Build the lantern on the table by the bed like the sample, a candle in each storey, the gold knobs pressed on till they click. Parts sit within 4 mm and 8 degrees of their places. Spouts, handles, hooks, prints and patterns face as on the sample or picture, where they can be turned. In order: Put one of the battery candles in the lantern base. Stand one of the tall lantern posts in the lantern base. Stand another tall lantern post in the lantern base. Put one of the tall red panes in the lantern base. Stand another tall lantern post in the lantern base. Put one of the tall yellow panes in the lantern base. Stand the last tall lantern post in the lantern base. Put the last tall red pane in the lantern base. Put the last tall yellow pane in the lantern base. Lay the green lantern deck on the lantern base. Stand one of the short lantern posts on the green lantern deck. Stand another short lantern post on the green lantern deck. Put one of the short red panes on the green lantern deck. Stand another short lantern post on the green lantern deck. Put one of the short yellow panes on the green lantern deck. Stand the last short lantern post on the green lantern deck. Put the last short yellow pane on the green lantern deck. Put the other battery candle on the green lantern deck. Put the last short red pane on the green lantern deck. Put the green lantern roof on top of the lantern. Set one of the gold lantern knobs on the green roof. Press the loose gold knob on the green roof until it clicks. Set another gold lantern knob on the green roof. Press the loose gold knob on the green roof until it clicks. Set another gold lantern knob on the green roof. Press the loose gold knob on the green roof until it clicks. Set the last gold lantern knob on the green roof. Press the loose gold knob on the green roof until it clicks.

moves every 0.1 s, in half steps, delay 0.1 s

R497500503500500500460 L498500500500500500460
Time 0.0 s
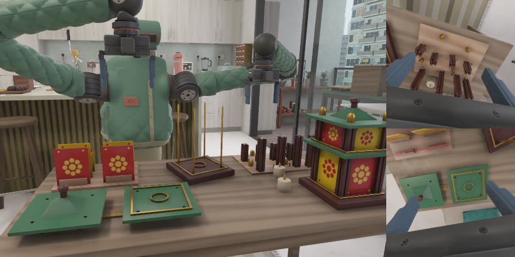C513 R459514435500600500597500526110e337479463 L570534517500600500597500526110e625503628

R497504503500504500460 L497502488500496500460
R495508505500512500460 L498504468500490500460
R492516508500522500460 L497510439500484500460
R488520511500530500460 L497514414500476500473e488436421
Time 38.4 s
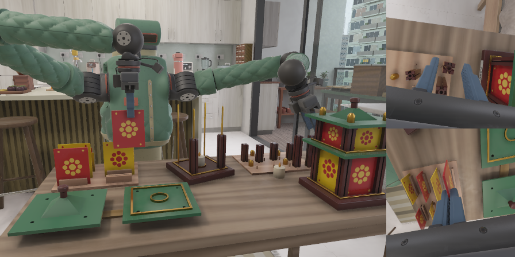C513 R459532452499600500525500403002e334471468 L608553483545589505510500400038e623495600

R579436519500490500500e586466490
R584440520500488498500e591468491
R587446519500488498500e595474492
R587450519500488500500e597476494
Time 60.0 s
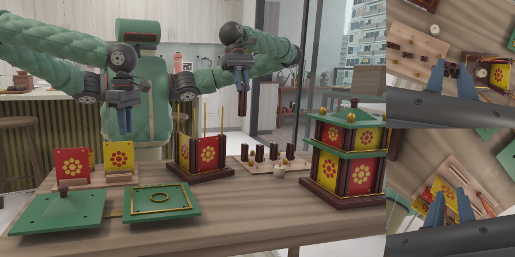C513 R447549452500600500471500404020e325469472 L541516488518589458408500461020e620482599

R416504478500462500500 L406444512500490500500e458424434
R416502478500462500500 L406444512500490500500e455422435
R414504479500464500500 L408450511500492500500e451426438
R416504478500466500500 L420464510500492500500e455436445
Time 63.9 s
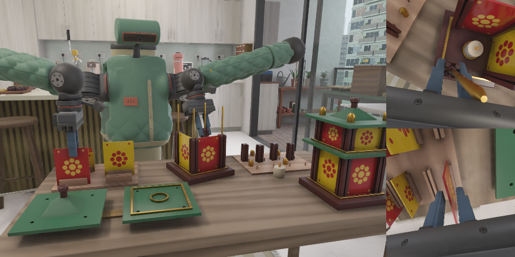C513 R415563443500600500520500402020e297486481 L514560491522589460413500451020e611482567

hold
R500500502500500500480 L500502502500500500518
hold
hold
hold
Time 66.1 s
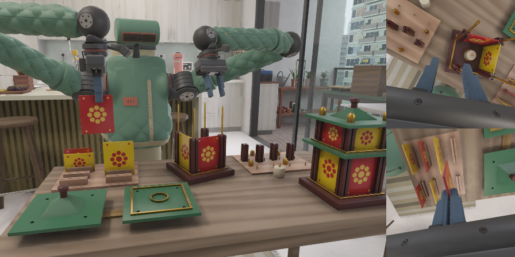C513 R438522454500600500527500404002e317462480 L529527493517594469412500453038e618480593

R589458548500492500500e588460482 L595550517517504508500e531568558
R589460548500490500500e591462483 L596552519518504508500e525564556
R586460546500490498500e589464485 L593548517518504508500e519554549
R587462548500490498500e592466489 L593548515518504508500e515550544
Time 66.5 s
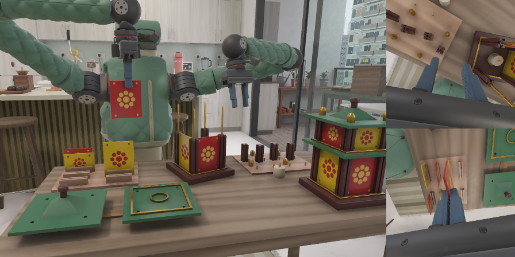C513 R458513464499600500534500406002e334454477 L550537496509598481410500456038e624495606

R589462548500492500500e597468492 L595548517517504508500e512546540
R593460548500492500500e600468495 L595556517517502508500
R593460548500490498500e598472497 L589564516516502506500
R589466548500490498500e597476500 L569570511514502505500
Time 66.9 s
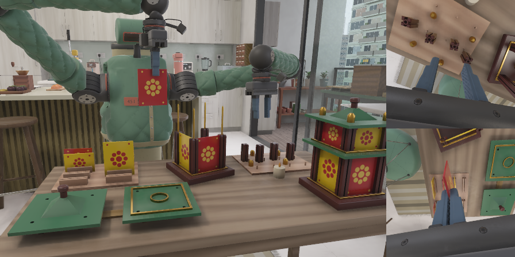C513 R477504474499600500540500408002e353446477 L571548500502600494409499458038e626505616

R590470547500490500500e604478502 L548578508509502504500
R586482546500492500500e600484503 L524570506504502501500
R582498545500492498500e595492500 L509554504
R560512534501494498500e573502496 L500528500
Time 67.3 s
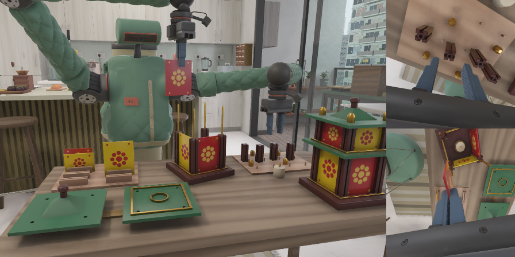C513 R497499483499600500546500411002e372442478 L580564501500600500409500459038e627510618

R532524519 L496512501
R508524508
R499512502
hold
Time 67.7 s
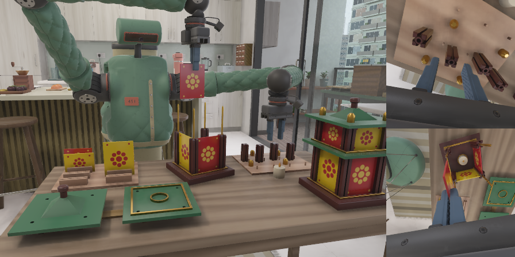C513 R504503487500600500548500412002e377443477 L580566501500600500409500459038e627510618

hold
hold
hold
hold
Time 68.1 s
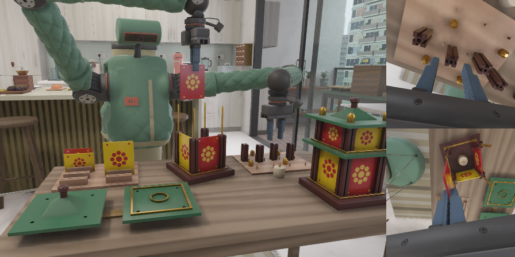C513 R504503487500600500548500412002e377443477 L580566501500600500409500459038e627510618

R492500500 L496498499
hold
hold
hold
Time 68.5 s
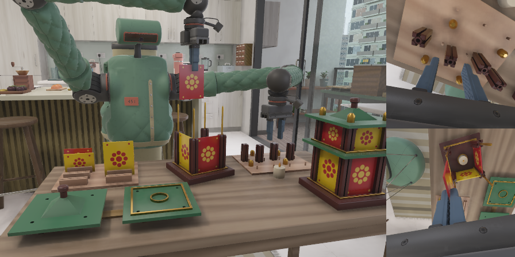C513 R503503487500600500548500412002e377443477 L580566501500600500409500459038e627510618

hold
R499518502498498500500
R497536503 L496500501
R497556503
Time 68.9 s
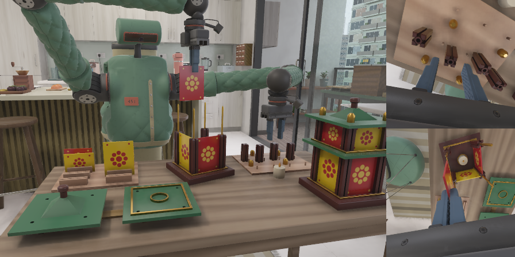C513 R503506487500600499548500413002e377444476 L580566501500600500409500459038e627510618

R499566502499500502500e523520486
R500578502497500505500e531522486
R501578504497500505500e531522486
R499570504e525524485 L499500502
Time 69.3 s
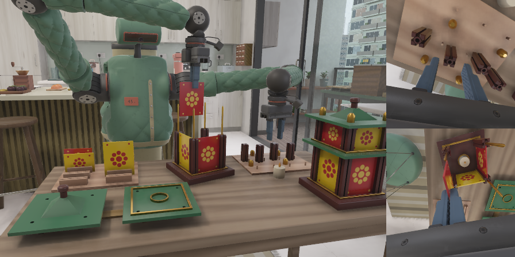C513 R504521487497600498548500412002e381448474 L580566501500600500409500459038e627510618

R497554503
R496534501
R496522501
R499512502
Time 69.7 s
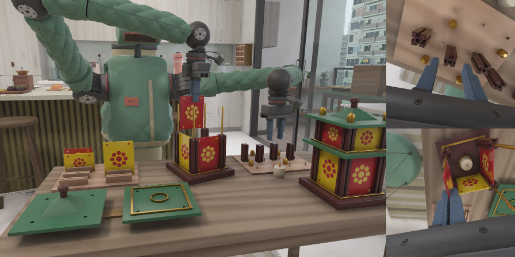C513 R503530487497600498548500413002e382451472 L580566501500600500409500459038e627510618

R501506504501500498500
R500504502
R498508500501500496500
R494514500501500496500
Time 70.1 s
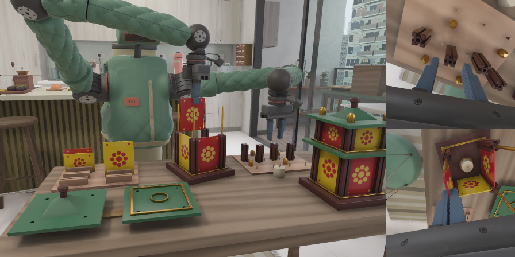C513 R504531487498600499548500413002e382452471 L580566501500600500409500459038e627510618

R492524500
R494540500501500498500
R498556500e517526485
R498576500e523530484
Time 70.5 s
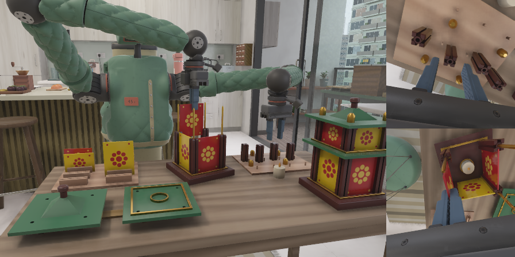C513 R503539487500600500548500413002e381456469 L580566501500600500409500459038e627510618

R498586500
R496582501
R496566501
R497546503
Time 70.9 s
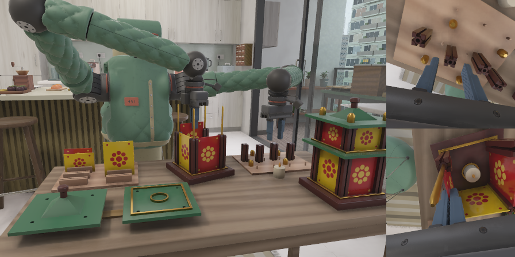C513 R503556487500600500549500413002e384463465 L580566501500600500409500459038e627510618

R499528502
hold
R498504500
hold
